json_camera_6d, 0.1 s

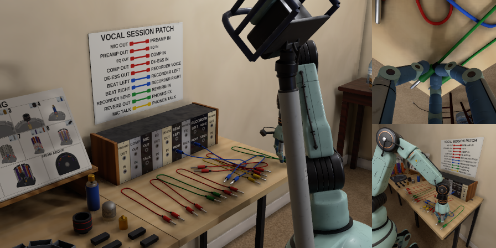R 404 142 1837, 1 94 33, 48 -29 83, 6, tips 0 -16 146, 7 6 144, -5 6 143. Base. Camera 782, 0 -94 -33
{"arm": {"position": [0.404, 0.142, 1.837], "rotation": [-0.878, -0.147, 0.455, 0.478, -0.295, 0.828], "gripper": 0.006, "thumb": [0.000, -0.016, 0.146], "index": [0.007, 0.006, 0.144], "middle": [-0.005, 0.006, 0.143]}, "base": [0.000, 0.000, 0.000]}

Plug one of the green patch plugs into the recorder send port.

{"arm": {"position": [0.399, 0.119, 1.832], "rotation": [-0.942, -0.099, 0.320, 0.334, -0.316, 0.888], "gripper": 0.006, "thumb": [0.001, 0.008, 0.132], "index": [-0.009, -0.011, 0.130], "middle": [0.003, -0.010, 0.134]}, "base": [0.000, 0.000, 0.000]}
